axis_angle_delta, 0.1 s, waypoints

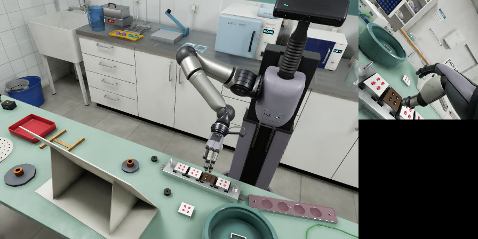R 469 -156 112, 40 0 -92, 92 0 40, 64, tips 13 1 105, 20 77 106, 5 78 105, -8 34 55. Base. Camera 1072 -44 765, -74 -30 -61, -42 91 5

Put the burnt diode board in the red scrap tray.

position: 0.1 0.0 -0.6; rotation: -0.04 1.00 0.00 2.7; gripper: 6.2; thumb: 0.0 0.2 0.0; index: 0.0 0.0 0.0; middle: 0.0 -0.1 0.0; ring: 0.0 0.0 -0.1
base: 0.0 0.0 0.0
